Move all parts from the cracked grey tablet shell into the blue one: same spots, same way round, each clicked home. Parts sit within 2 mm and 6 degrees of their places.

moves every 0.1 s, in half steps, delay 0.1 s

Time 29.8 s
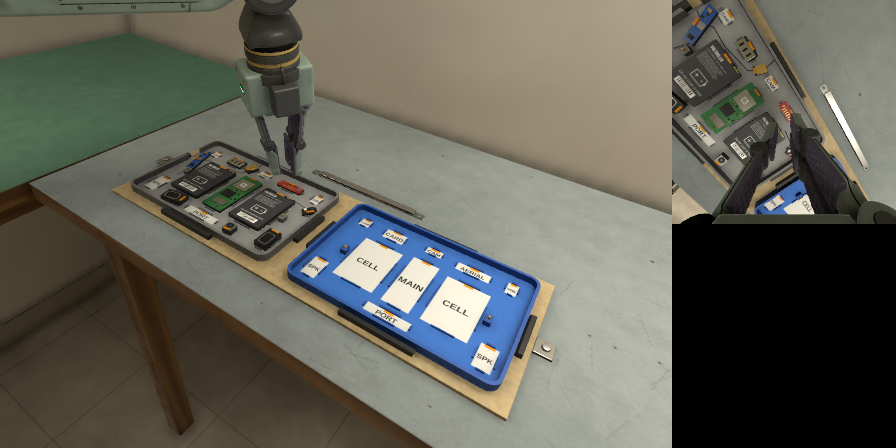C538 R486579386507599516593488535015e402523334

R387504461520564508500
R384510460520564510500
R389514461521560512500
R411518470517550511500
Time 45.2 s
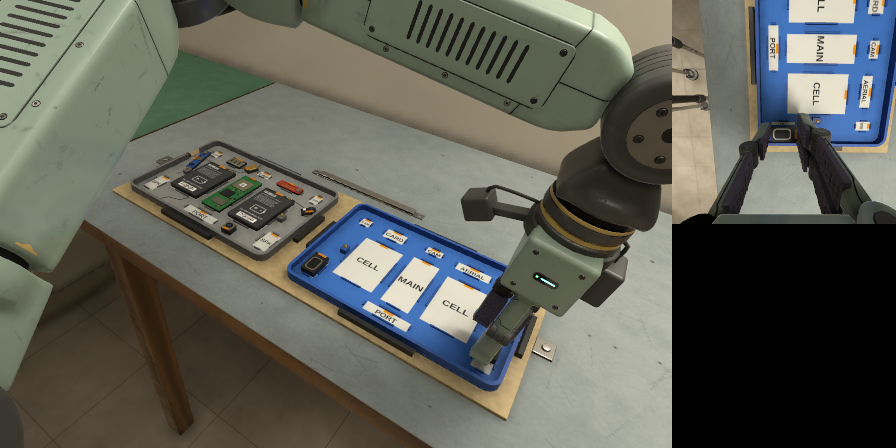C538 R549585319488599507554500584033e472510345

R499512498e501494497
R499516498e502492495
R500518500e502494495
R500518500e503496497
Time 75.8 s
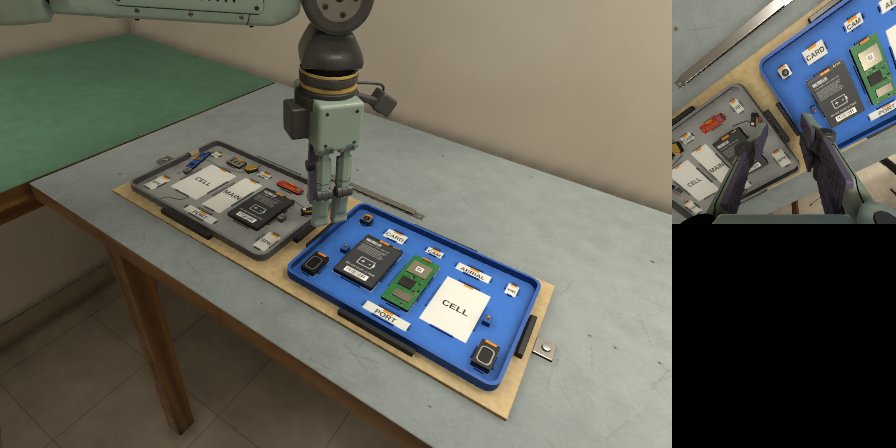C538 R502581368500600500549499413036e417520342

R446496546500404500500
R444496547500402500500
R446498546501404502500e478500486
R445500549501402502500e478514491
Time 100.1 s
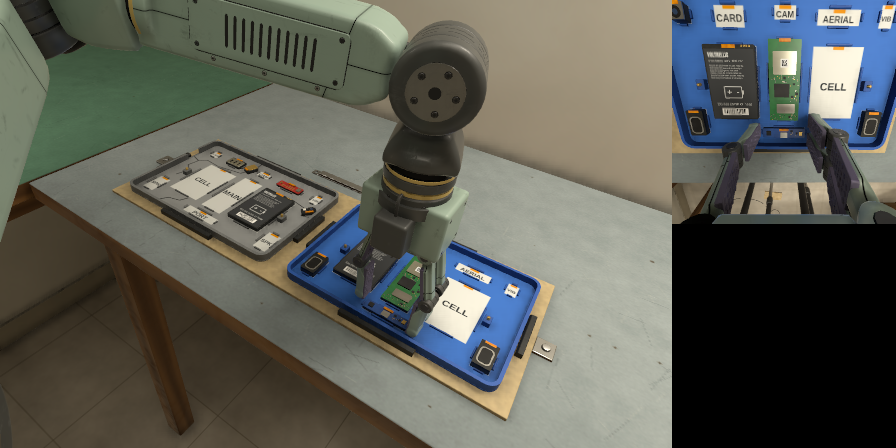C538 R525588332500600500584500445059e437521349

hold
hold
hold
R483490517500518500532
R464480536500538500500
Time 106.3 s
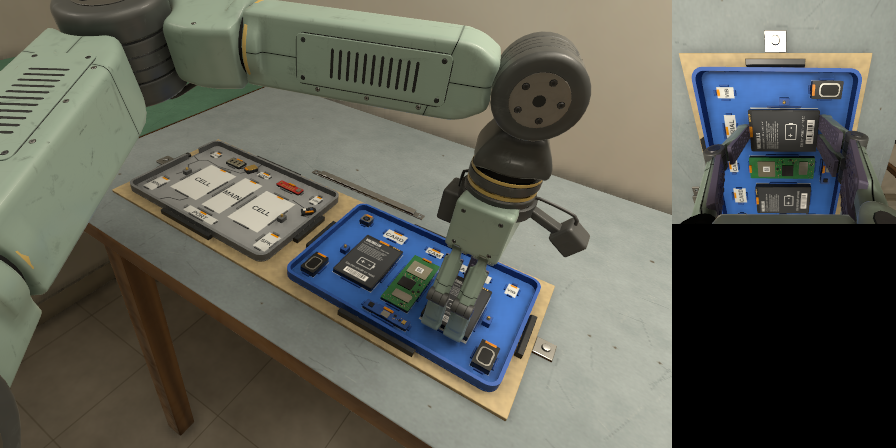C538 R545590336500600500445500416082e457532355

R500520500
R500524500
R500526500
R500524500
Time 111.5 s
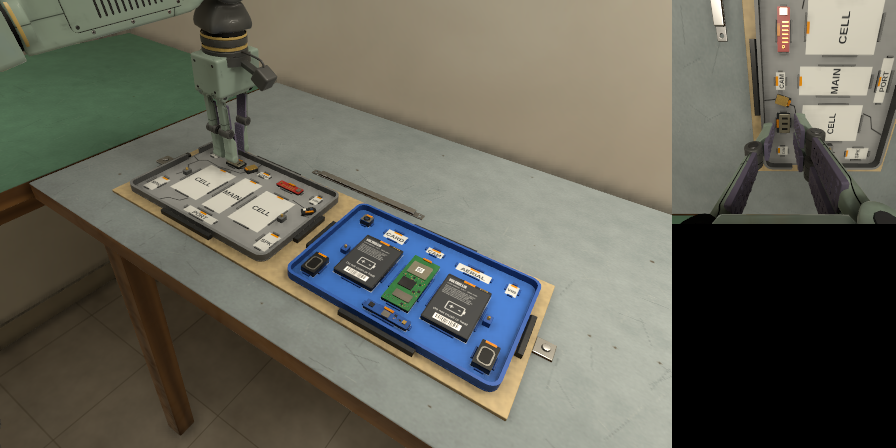C538 R467585407500600500446500416024e407538341

R502508499
R503516501e501514504
R503522501e499520503
R502520499
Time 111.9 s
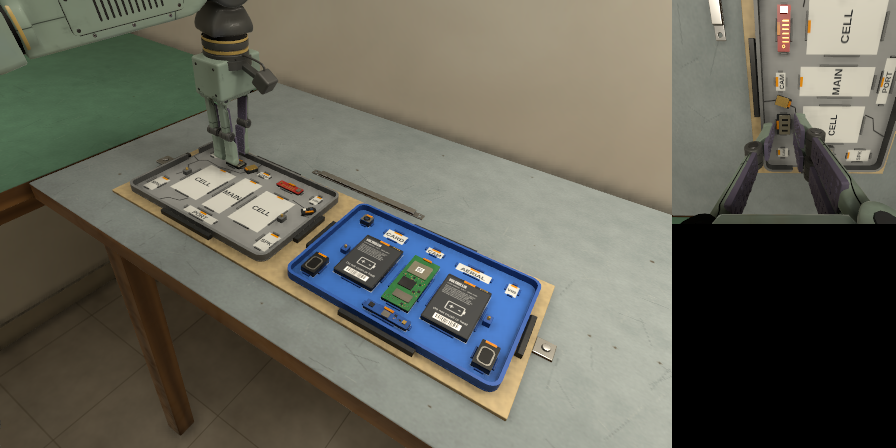C538 R467587407500600500446500416024e407539341

R500512500
hold
hold
hold
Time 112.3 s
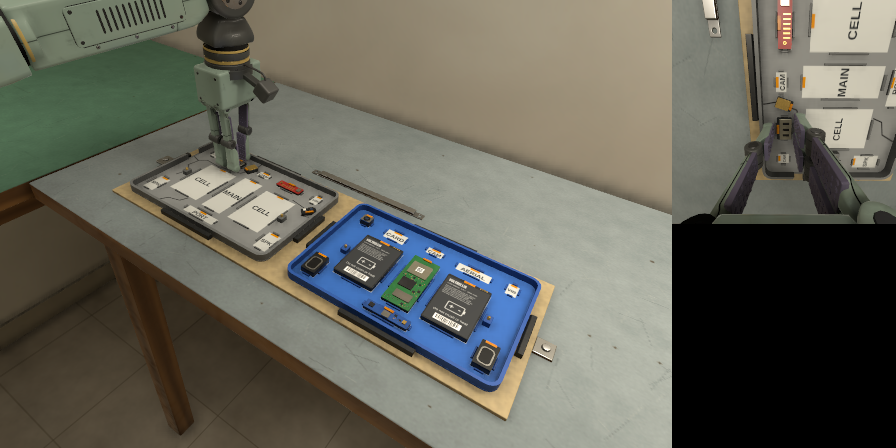C538 R467590407500600500446500416024e406541341

R500500500500502500476
hold
R500500500500500500500
hold
hold
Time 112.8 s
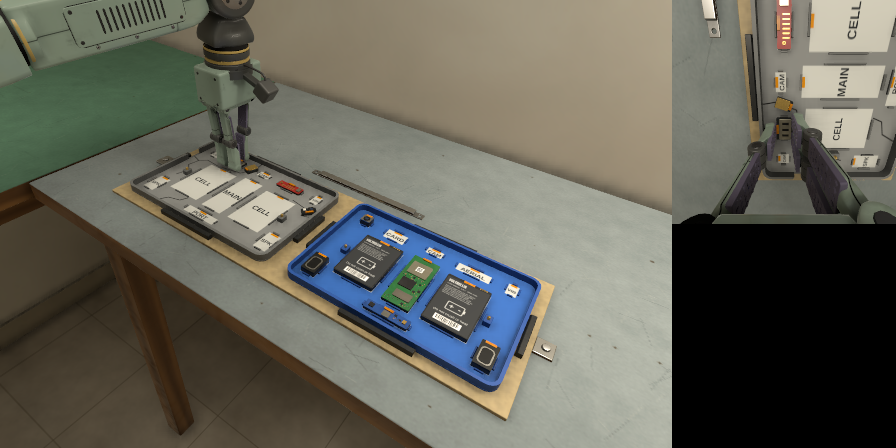C538 R467590407500600500445500416019e406541341

hold
hold
hold
R500490500
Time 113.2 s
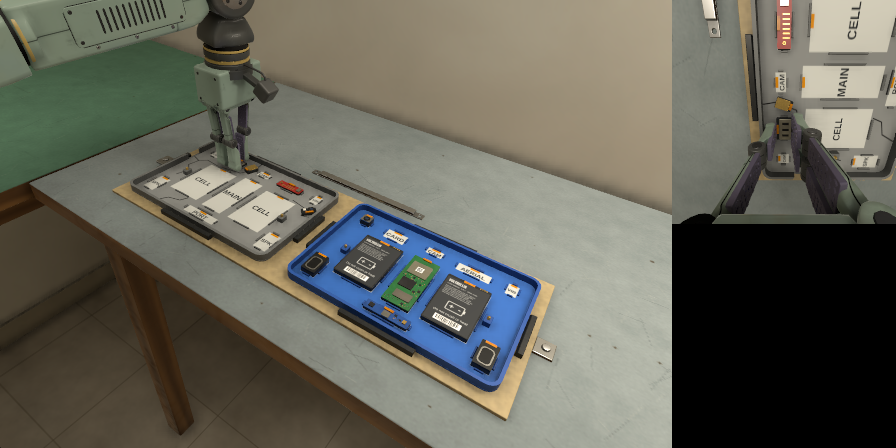C538 R467590407500600500445500416018e406541341

R500474500
R507466495
R519472487
R543480470
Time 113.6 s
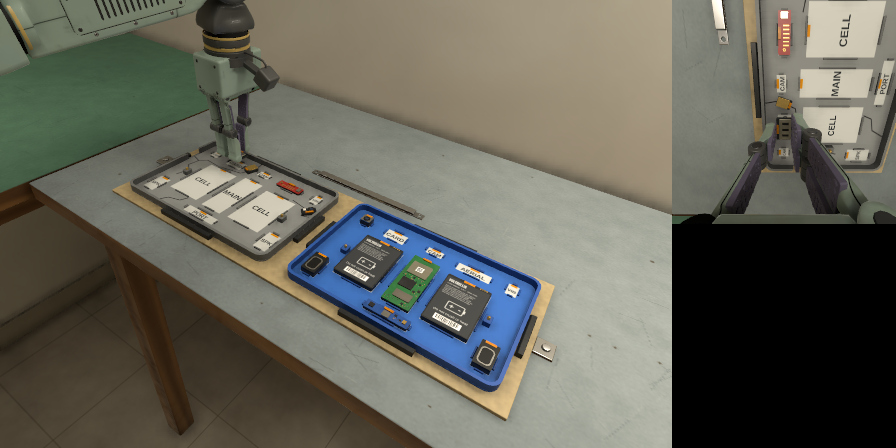C538 R468585406500600500445500416018e407539341

R574480451
R597480438
R602486435
R602492435
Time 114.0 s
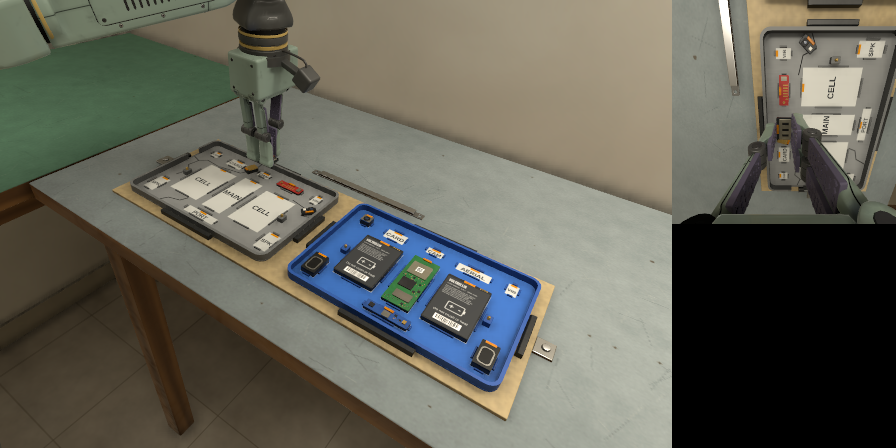C538 R485581396499600501445500416018e411536343

R600498435
R602502435
R602506435
R600510435
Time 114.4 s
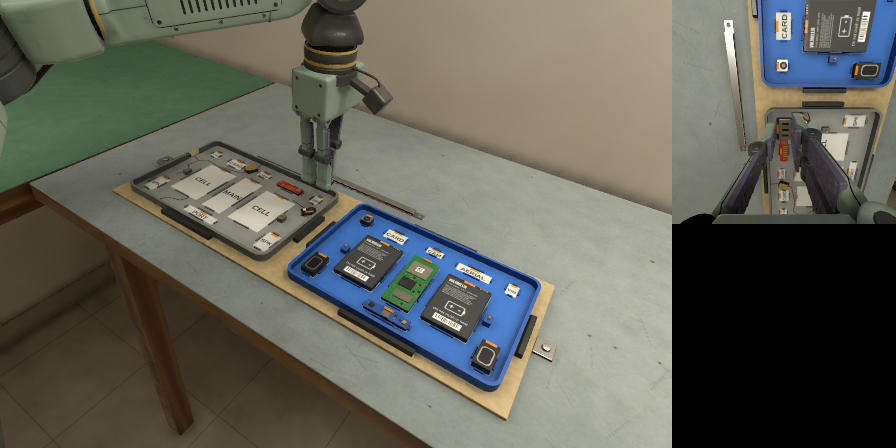C538 R506580382499600500446500416018e422534348

R600516435
R588520442
R569524455
R543518472
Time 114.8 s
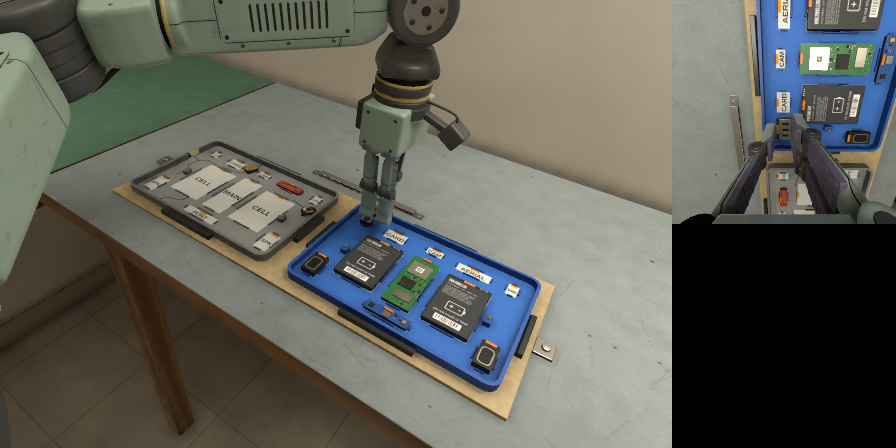C538 R526584369499600500445500416018e437533353

R519508489
hold
R500500500
hold
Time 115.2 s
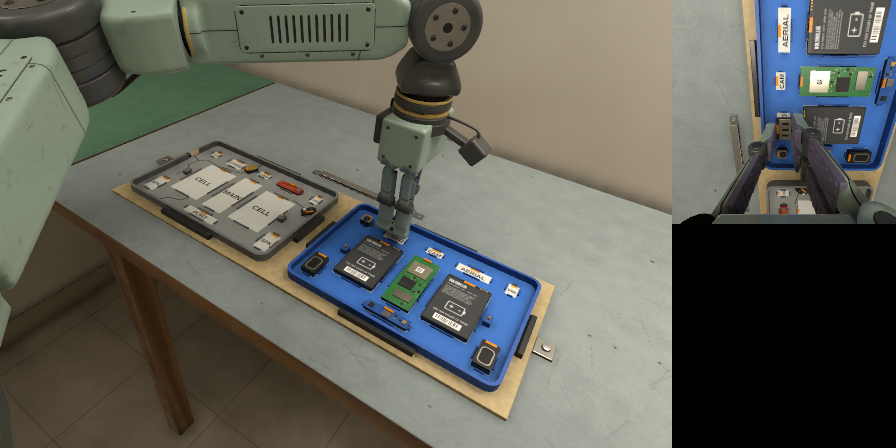C538 R530586366500600500446500416018e441534354

R500504500
R501508502
R501514502
R500518500
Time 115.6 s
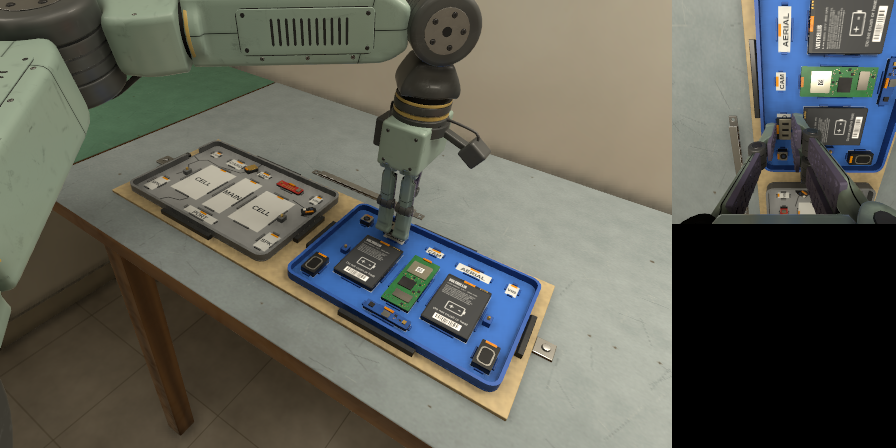C538 R530587366500600500445500416018e441534354

R500518500
R500518500
R500518500
R500524500
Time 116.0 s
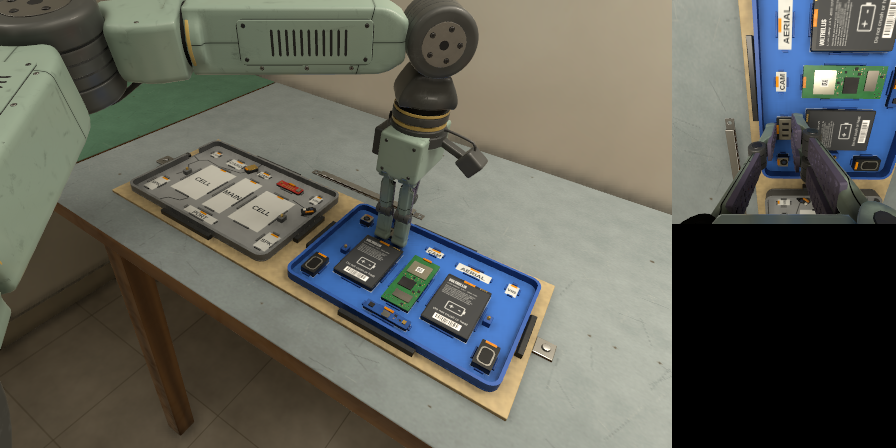C538 R530590366500600501445501416018e441536354

R500526500
hold
R500518500
R500504500
R500496500
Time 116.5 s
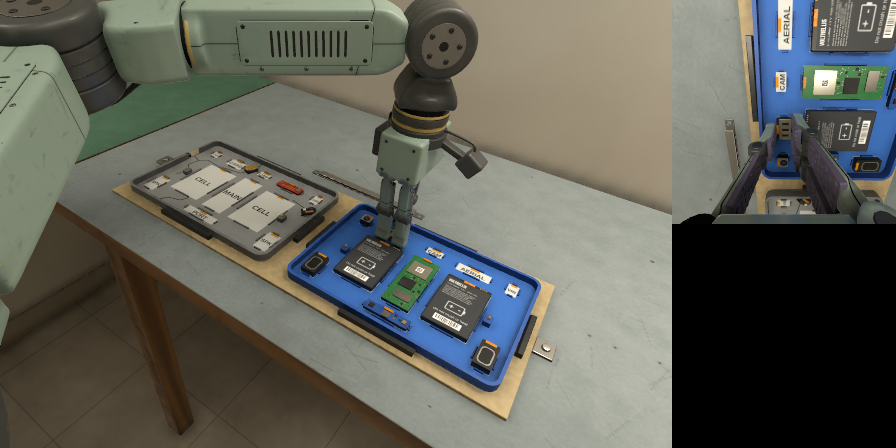C538 R530590366500600501445500416018e441536354

R500494500
R500492500
hold
hold
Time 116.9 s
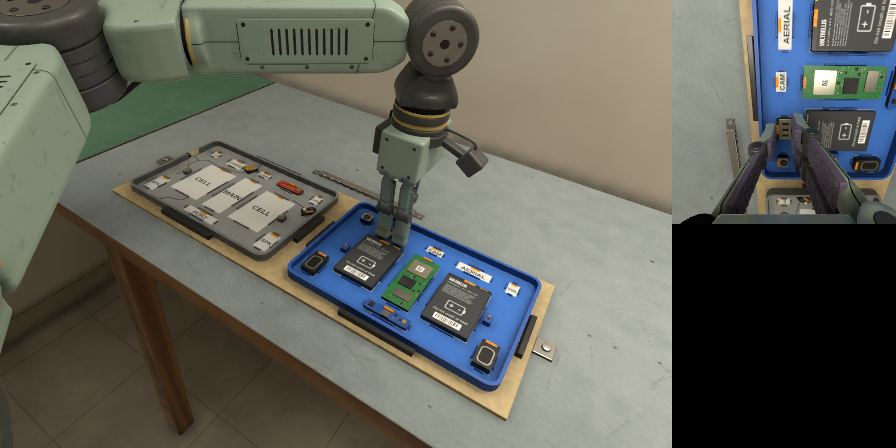C538 R530589366500600501445501416018e441535354

hold
R500502500
R500504500
R500504500
hold
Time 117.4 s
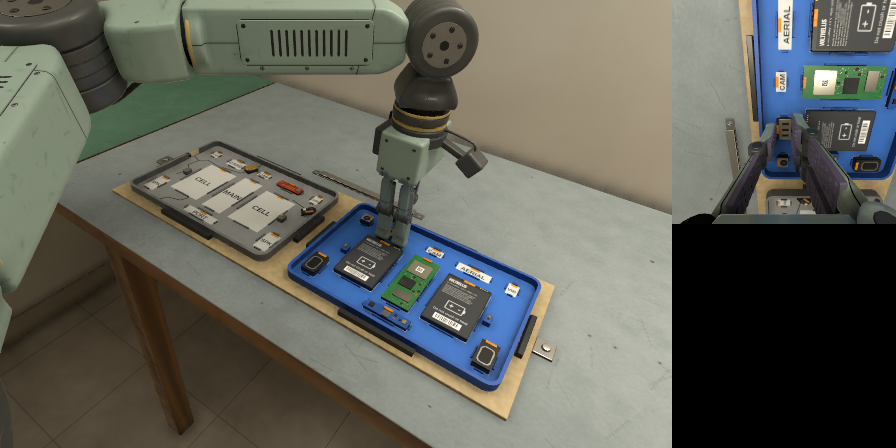C538 R530590366500600500445500416018e441536354

hold
R500500500500500500510
R500500500500500500506
hold
hold
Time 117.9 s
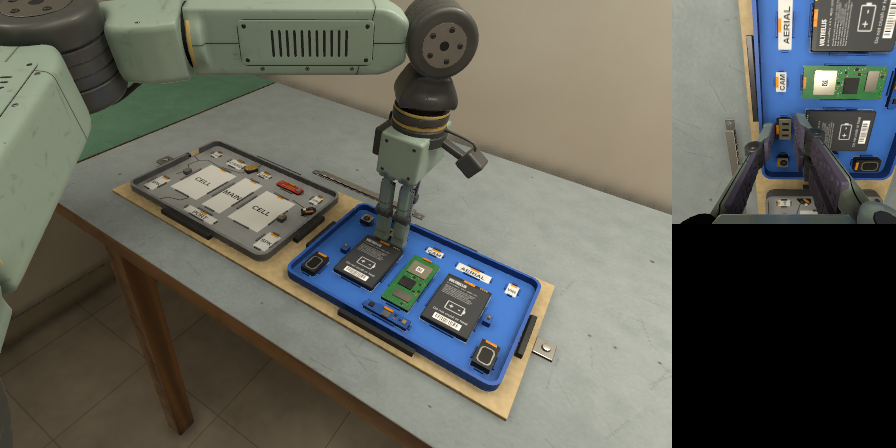C538 R530590366500600500445500416024e441536354

R500490500
R500472500
R492464503
R481470511
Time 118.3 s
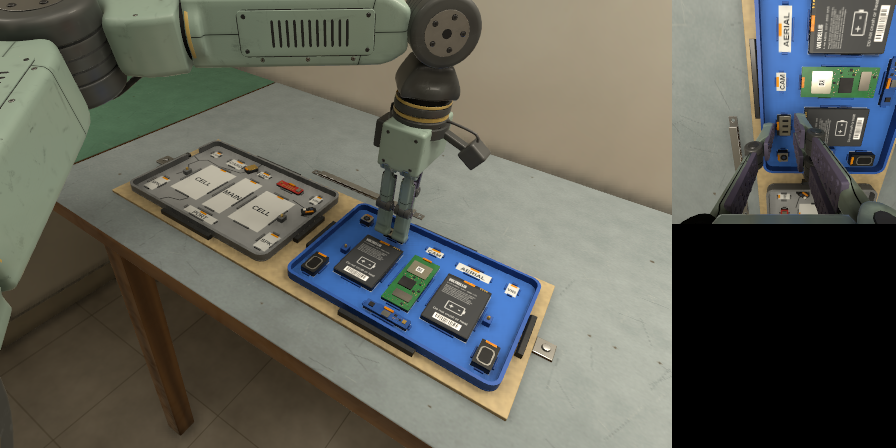C538 R530586366500600500445500416024e441534354

R459476527e466500493
R429474546
R409478560
R401486562500498500500
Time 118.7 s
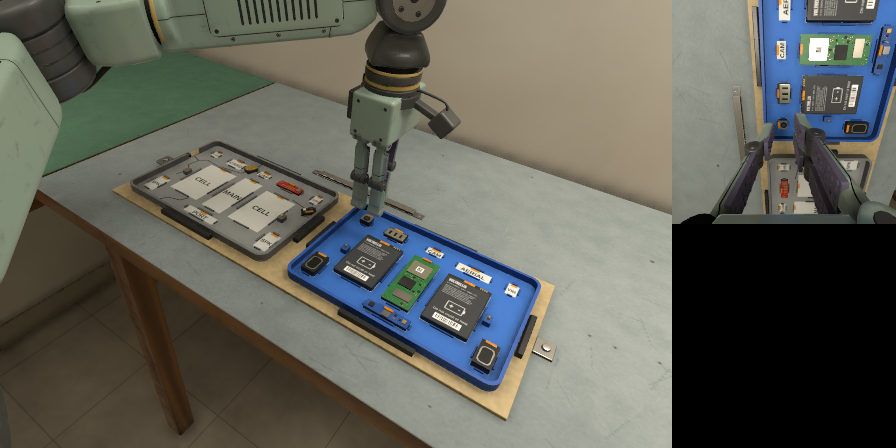C538 R516580376500600500445500416024e430533351

R405502561
R404512563
R415520555
R434524542
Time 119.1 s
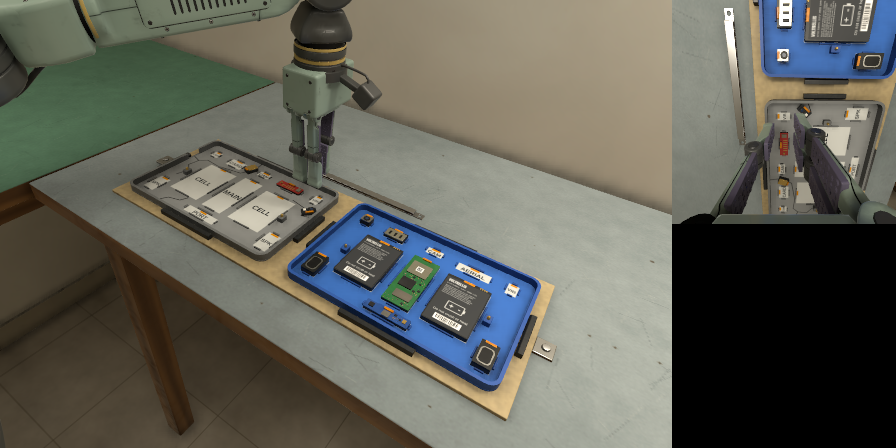C538 R496581388500600500446500416024e417535346

R460522525
R481512513
hold
R502498499500498500500
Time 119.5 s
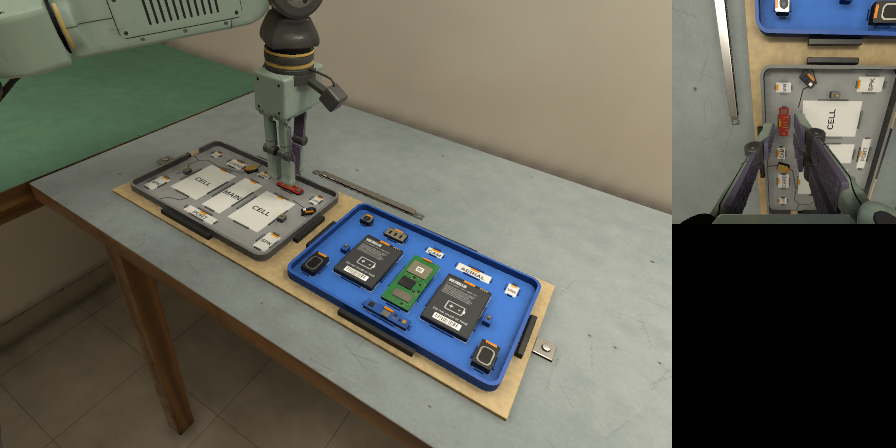C538 R491584392500600500446500416024e414537345

hold
hold
R500508500500502500497
R502516499
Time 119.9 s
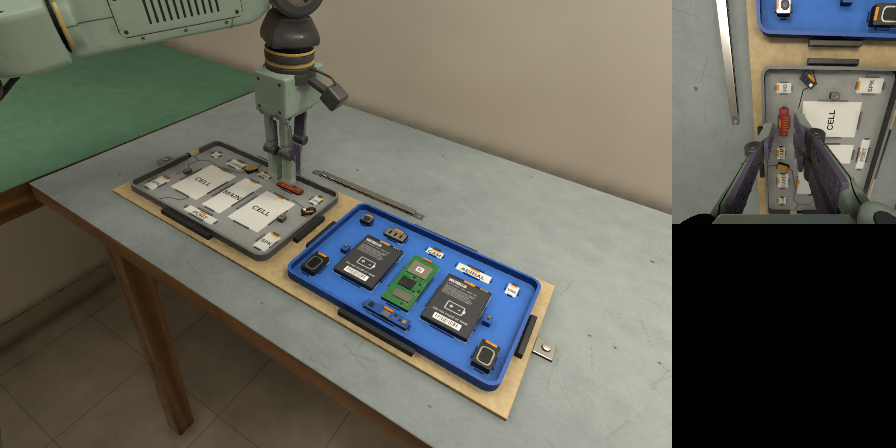C538 R491584392500600500447500415024e414537345

R502518499
R500518500
R499518498
R499516498
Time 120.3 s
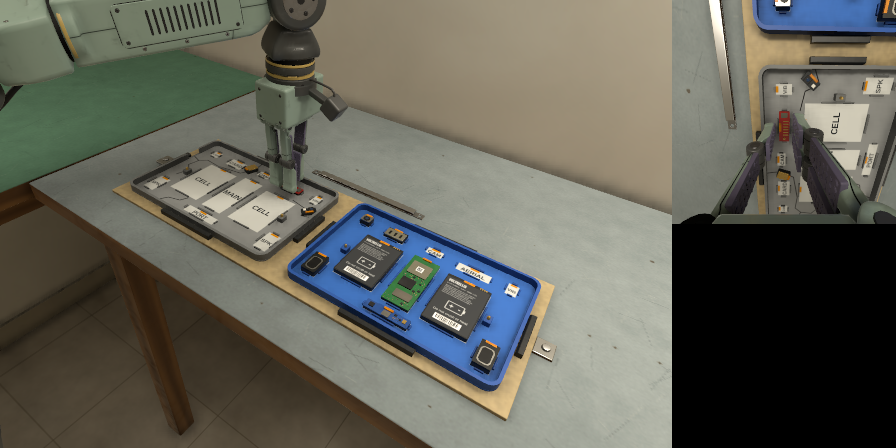C538 R491589391500600500446500416021e414539345

R500510500
hold
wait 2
R500500500500500500479
hold
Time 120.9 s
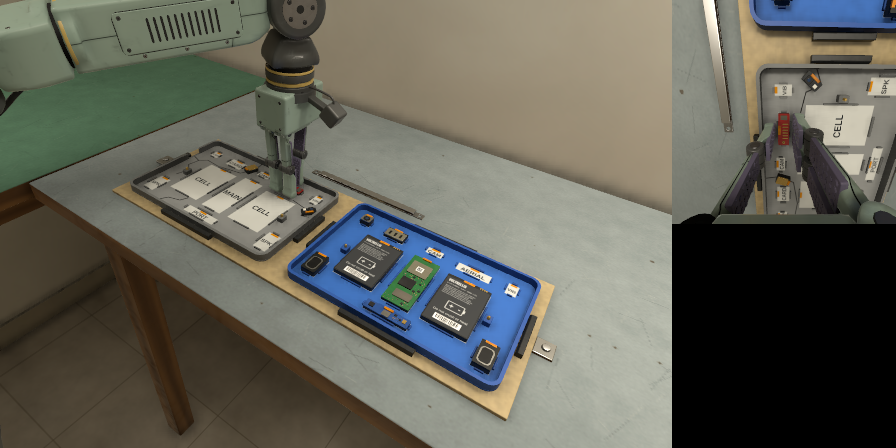C538 R491590391500600500446500416021e414540345

hold
hold
hold
hold
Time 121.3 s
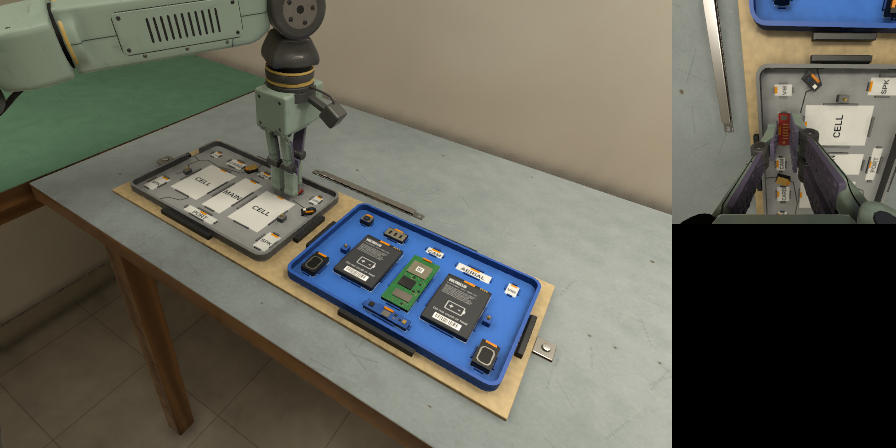C538 R491590391500600500446500416013e414540345

hold
hold
R500490500
R500472500
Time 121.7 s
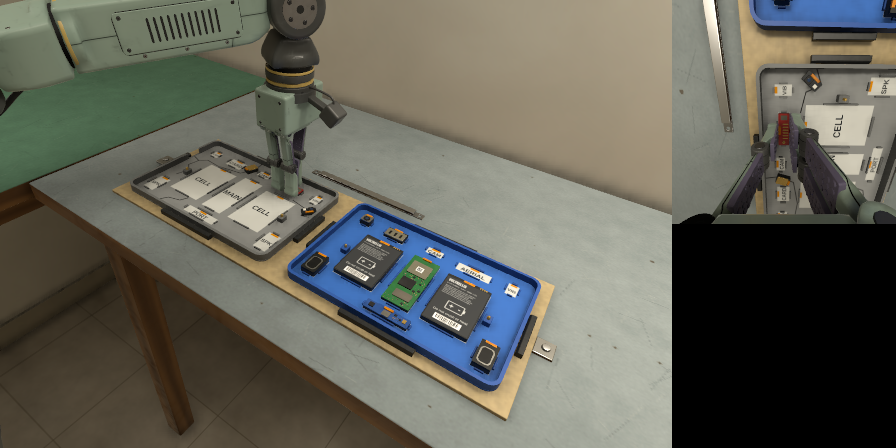C538 R491590391500600500446500416013e414540345

R507464495
R519472487
R543482472
R575480453
